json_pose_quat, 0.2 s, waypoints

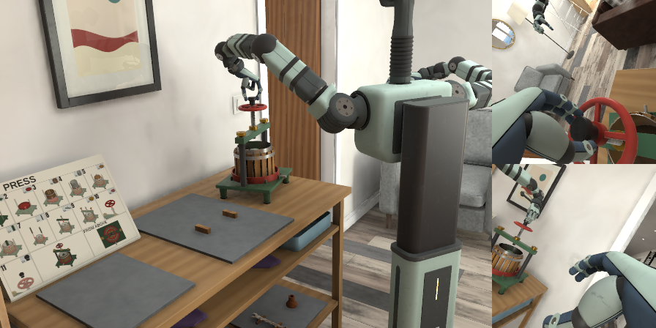R 428 -297 352, 6 66 -74, 59 58 56, 60, tips 13 3 105, 20 76 105, 5 76 105, -8 34 55. L 505 313 377, -1 1 -100, -2 100 1, 31, tips 12 -17 105, 19 -61 106, 5 -61 105, -8 -36 47. Base. Camera -1068 942 643, 89 -34 -30, -37 -93 -5
{"right": {"position": [0.428, -0.297, 0.352], "rotation": [0.085, -0.302, -0.884, -0.347], "gripper": 0.060, "thumb": [0.013, 0.003, 0.105], "index": [0.020, 0.076, 0.105], "middle": [0.005, 0.076, 0.105], "ring": [-0.008, 0.034, 0.055]}, "left": {"position": [0.505, 0.313, 0.377], "rotation": [0.003, 0.009, -1.000, -0.006], "gripper": 0.031, "thumb": [0.012, -0.017, 0.105], "index": [0.019, -0.061, 0.106], "middle": [0.005, -0.061, 0.105], "ring": [-0.008, -0.036, 0.047]}, "base": [0.000, 0.000, 0.000]}

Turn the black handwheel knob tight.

{"right": {"position": [0.428, -0.296, 0.353], "rotation": [0.086, -0.305, -0.883, -0.346]}, "left": {"position": [0.505, 0.315, 0.378], "rotation": [0.001, 0.443, -0.896, -0.007], "gripper": 0.042, "thumb": [0.012, -0.012, 0.105], "index": [0.019, -0.066, 0.106], "middle": [0.005, -0.067, 0.105], "ring": [-0.008, -0.034, 0.054]}, "base": [0.000, 0.000, -0.001]}
